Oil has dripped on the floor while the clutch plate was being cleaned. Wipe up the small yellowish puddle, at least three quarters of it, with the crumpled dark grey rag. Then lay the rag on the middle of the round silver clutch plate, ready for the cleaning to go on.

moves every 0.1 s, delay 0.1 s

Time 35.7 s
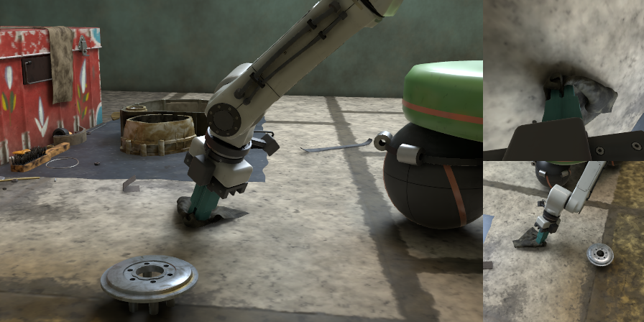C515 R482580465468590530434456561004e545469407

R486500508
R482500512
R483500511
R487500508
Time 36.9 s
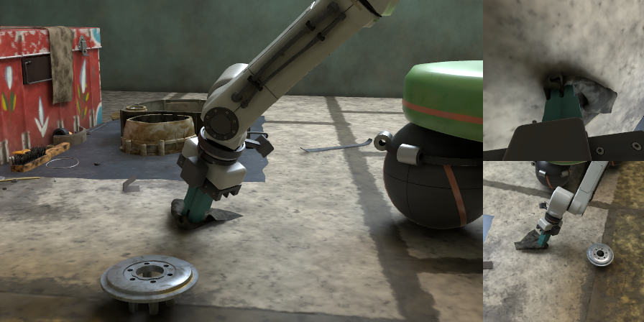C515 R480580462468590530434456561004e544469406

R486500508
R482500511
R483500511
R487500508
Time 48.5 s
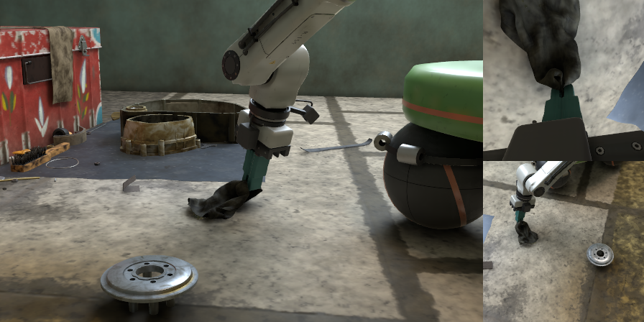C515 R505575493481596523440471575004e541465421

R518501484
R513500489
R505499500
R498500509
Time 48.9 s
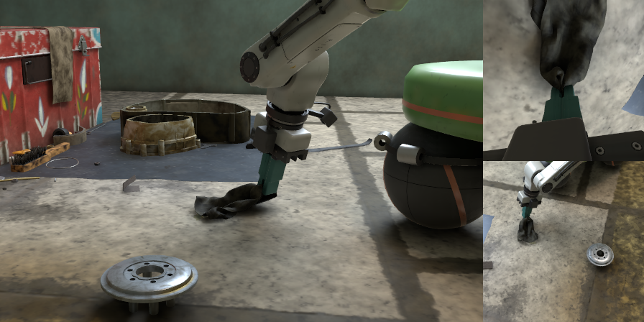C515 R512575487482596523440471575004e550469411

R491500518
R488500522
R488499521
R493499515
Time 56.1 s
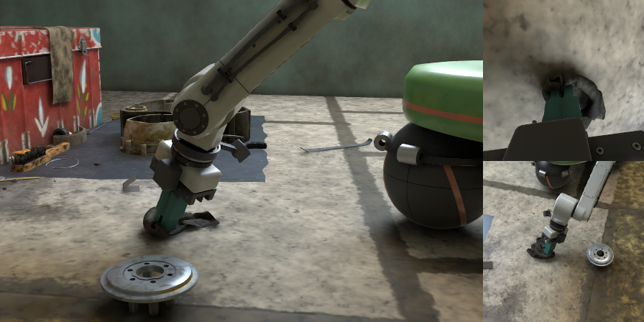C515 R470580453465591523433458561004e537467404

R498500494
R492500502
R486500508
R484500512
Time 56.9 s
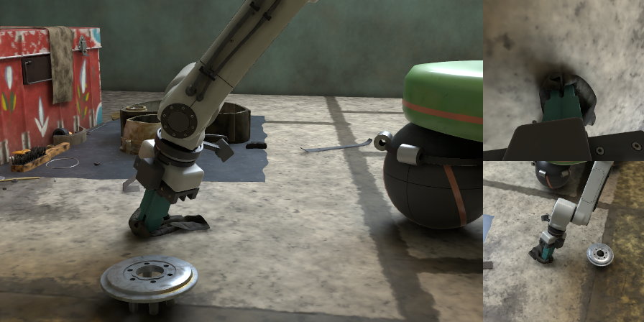C515 R463580455465591523433458561004e525461409

R508500483
R511499480
R509500481
R505500486
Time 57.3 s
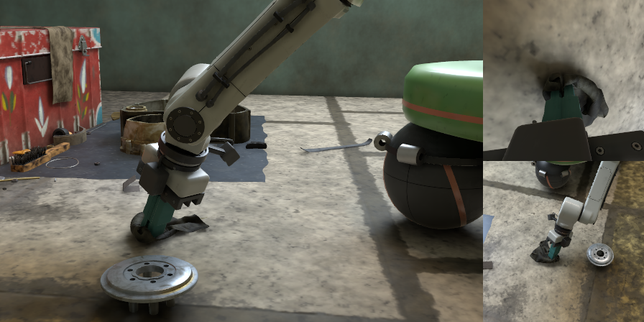C515 R466580448465591523433458561004e535466402

R498500494
R492499502
R486500508
R482500510
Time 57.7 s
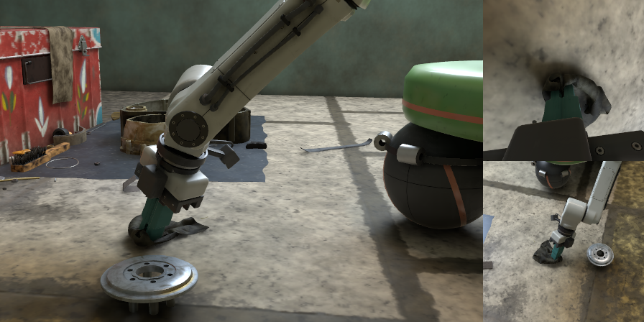C515 R465580446465591523433458561004e536467401

R481499502499499501500
R485498496e480488510
R495500502e489493508
R502502504500500499500e497498505
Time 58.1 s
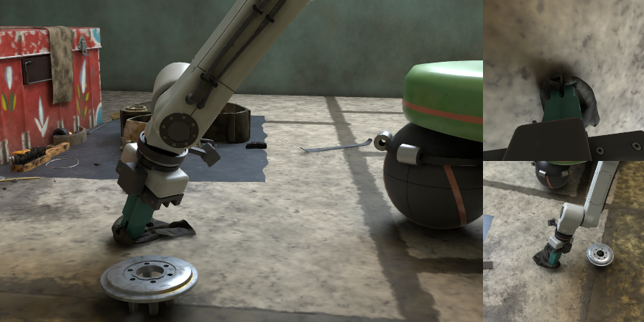C515 R458580447464590522432458561004e523461406

R503501497e511506497
R507500490e527515488
R511499485501500500500
R511494486501501499500
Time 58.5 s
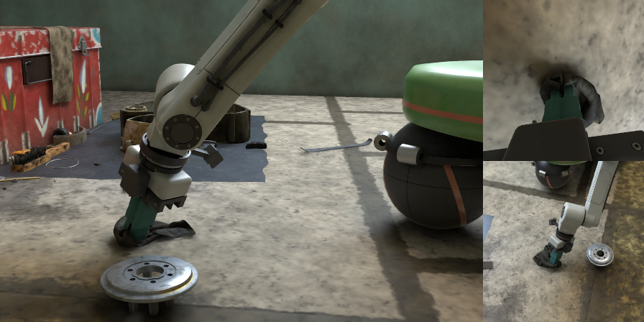C515 R460580445465591522432459561004e527463405

R505483490499501498500
R501473494497500496500
R499466495497499495500
R498456494496499494500
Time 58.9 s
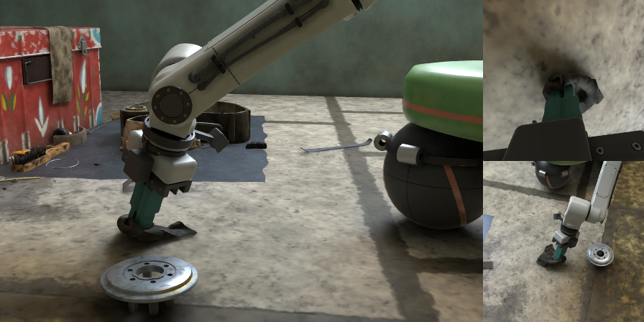C515 R463572441469593521431463562004e542469400

R498448493496500494500
R499444491495500493500
R500445486495500493500
R503449477495500492500
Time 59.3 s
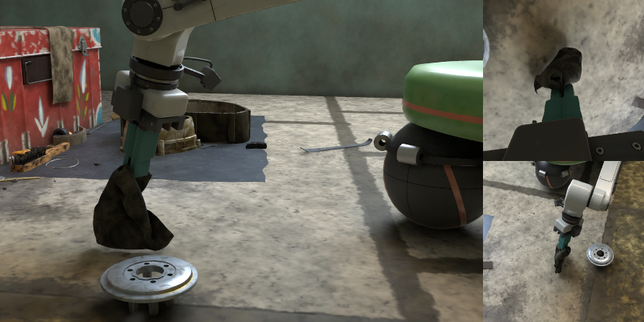C515 R463551438477596514428473564004e550471398

R507457466496500492500
R511470455496500492500
R514482448495500493500
R516491446495500493500
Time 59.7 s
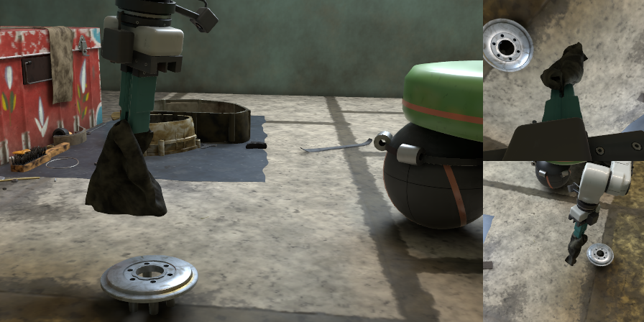C515 R466535422487599508425485565004e554471396

R516497446495500492500
R514499453495500492500
R511499464496500493500
R506499480497500496500
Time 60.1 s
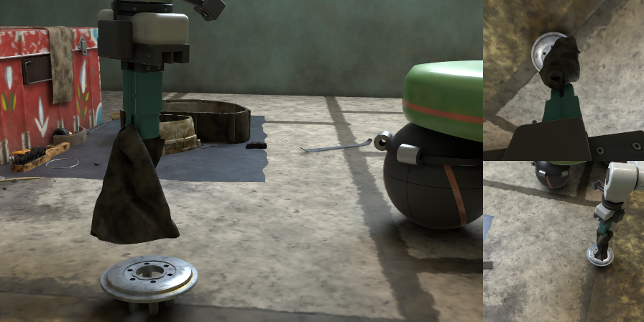C515 R473533401498600502425497566004e558472393

hold
hold
hold
hold
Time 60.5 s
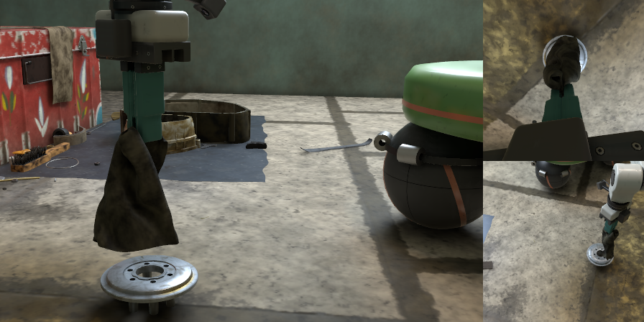C515 R473533398500600500425500566004e558472393

R500500500
hold
hold
hold
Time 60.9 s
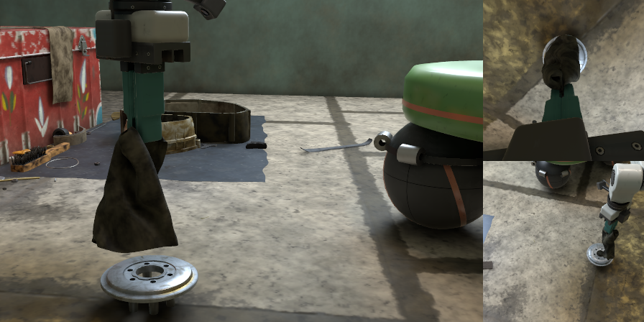C515 R473533398500600500425500566004e558472393

hold
hold
hold
hold
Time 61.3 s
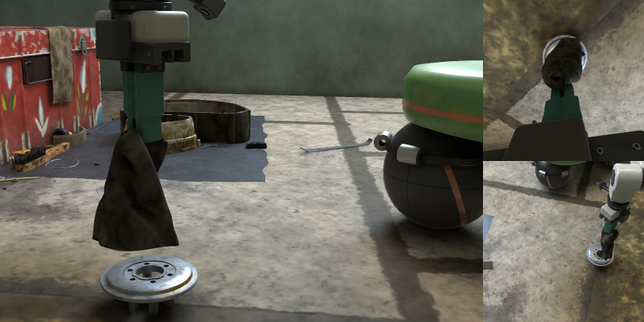C515 R473533398500600500425500566004e558472393

hold
hold
hold
hold
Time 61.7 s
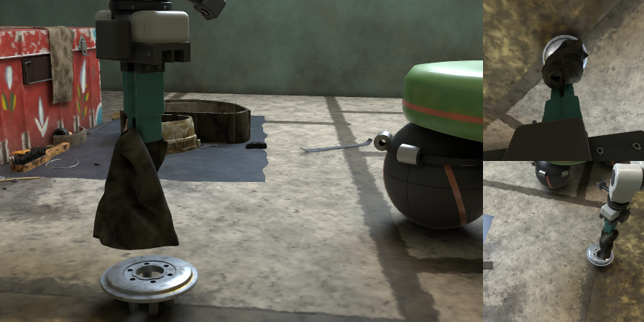C515 R473533398500600500425500566004e558472393

hold
hold
hold
hold
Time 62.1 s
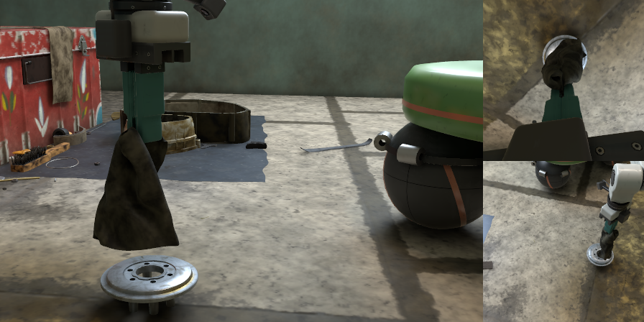C515 R473533398500600500425500566004e558472393

hold
hold
hold
hold
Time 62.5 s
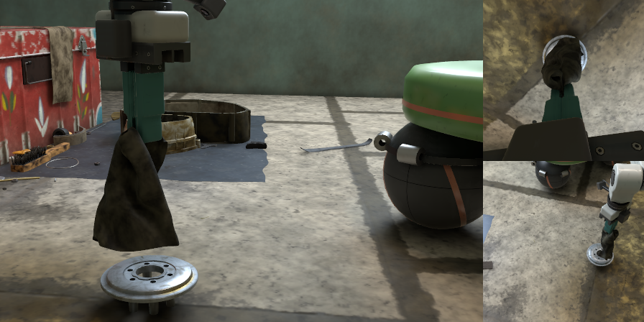C515 R473533398500600500425500566004e558472393

hold
hold
hold
hold
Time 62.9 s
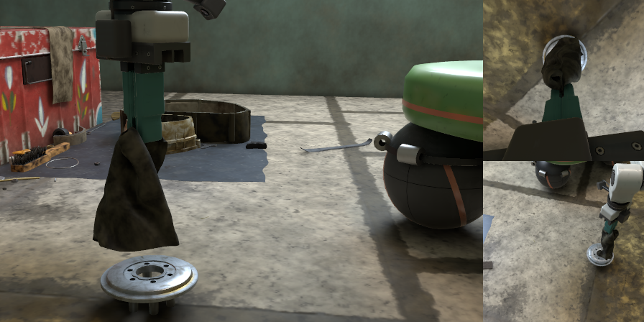C515 R473533398500600500425500566004e558472393

hold
hold
hold
hold
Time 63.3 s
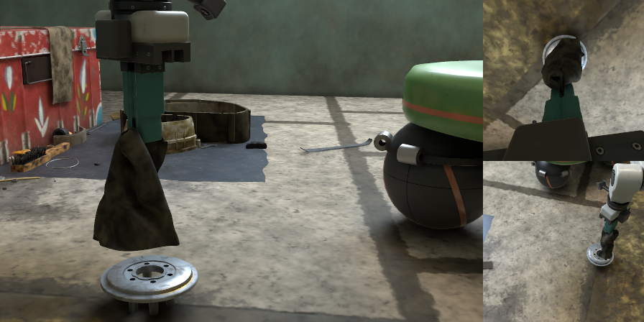C515 R473533398500600500425500566004e558472393

hold
hold
hold
hold
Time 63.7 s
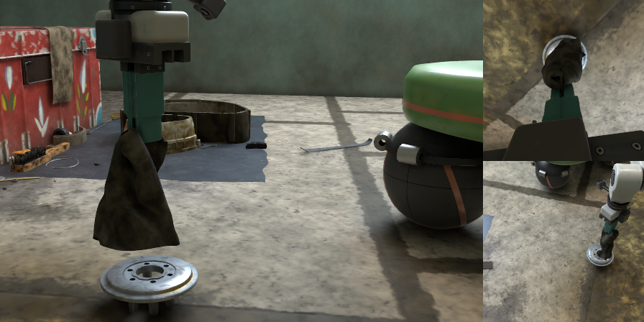C515 R473533398500600500425500566004e558472393

hold
hold
R505510506
R510521512
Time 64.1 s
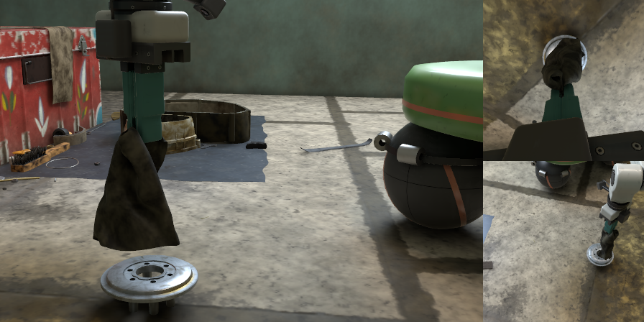C515 R473534398500600500425500566004e558472393

R511532513
R508540511
R505546506
R502546503
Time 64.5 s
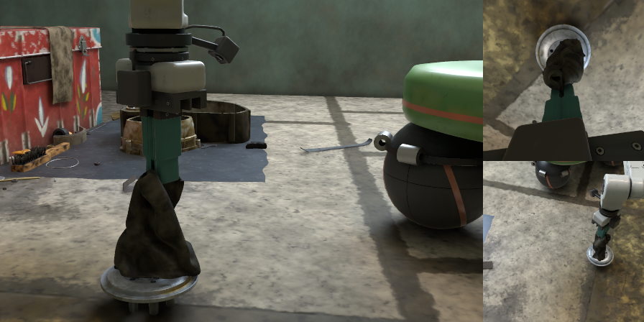C515 R478548403500600500425500566004e560472393

R500542501
R500537500
R500528500
R500519500
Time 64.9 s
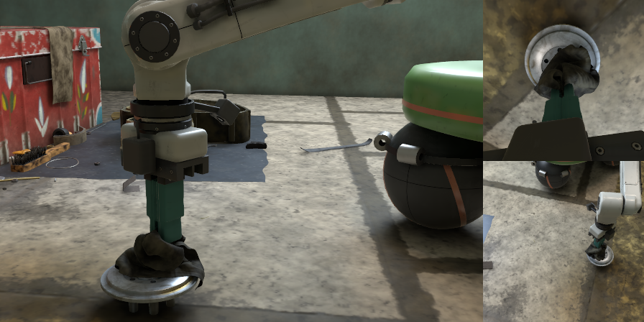C515 R478566404500600500425500566004e554471393

R500509500
hold
hold
hold
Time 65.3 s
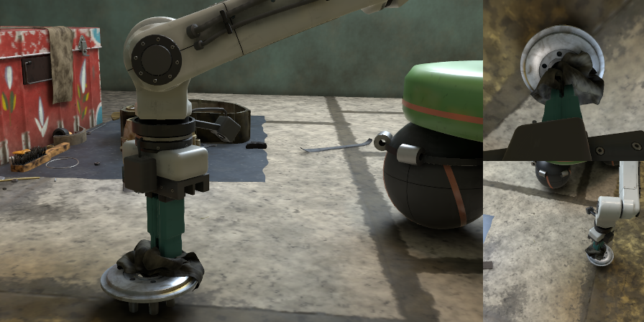C515 R478569404500600500425500566004e552471394

R496498495
R492496490
R490498489
R492502491
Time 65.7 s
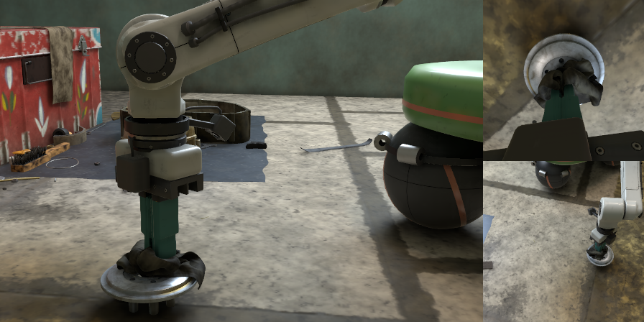C515 R476568401500600500425500566004e551471393

R495502494
hold
hold
hold
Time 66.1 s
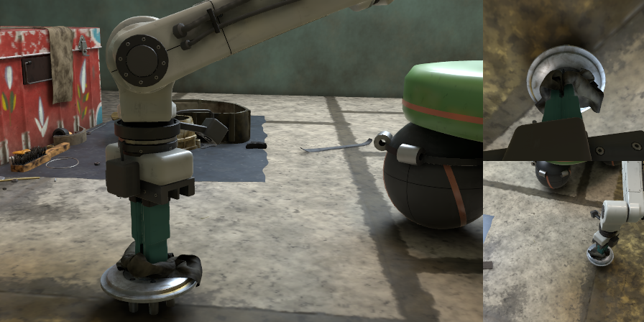C515 R474569399500600500425500566004e548470393

R500500500500500500540
R500500500500500500540
R500500500500500500540
R500500500500500500540
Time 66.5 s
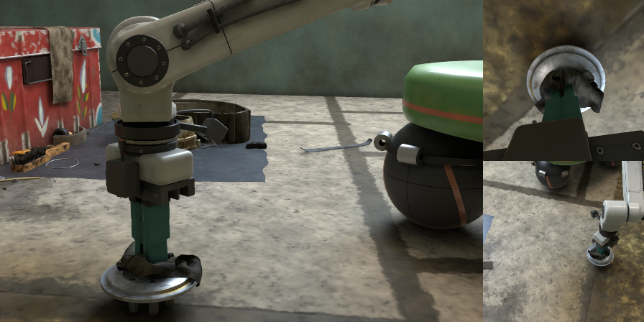C515 R474569399500600500425500566005e548470393

R500500500500500500540
R500499500500500500533
hold
hold
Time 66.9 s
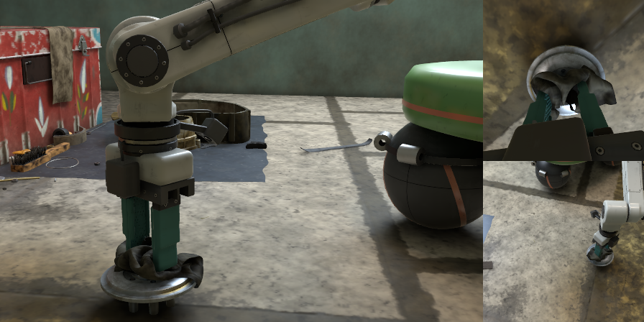C515 R474569399500600500425500566041e548470393

hold
hold
hold
hold
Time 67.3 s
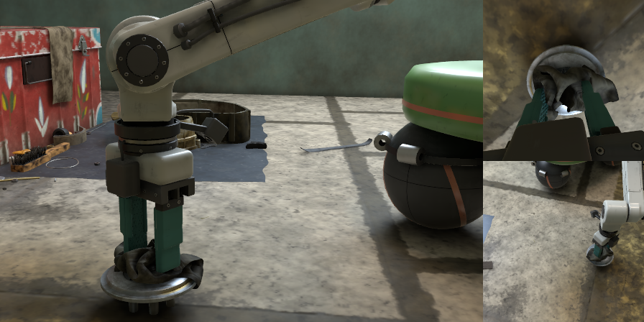C515 R474569399500600500425500566051e548470393

hold
hold
R500496500
R500487500
